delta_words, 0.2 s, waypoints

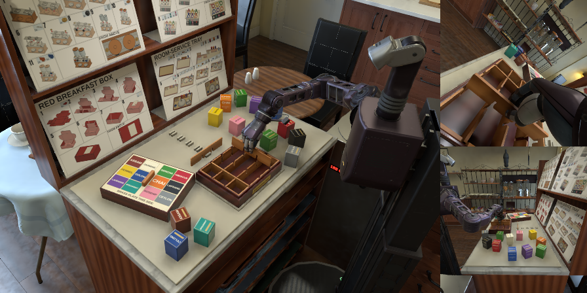R 144 891 1058, -9 100 -2, -67 -7 -74, 0, tips 13 32 104, 20 44 105, 6 45 105, -8 36 47, -18 35 43. Base. Camera 994, 2 64 77, 100 -3 0

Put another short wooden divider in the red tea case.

R right 1 down 5 near 1 tipaway 0 close 1t501513495i498494497m499493496r500500500l501499501 B500500500
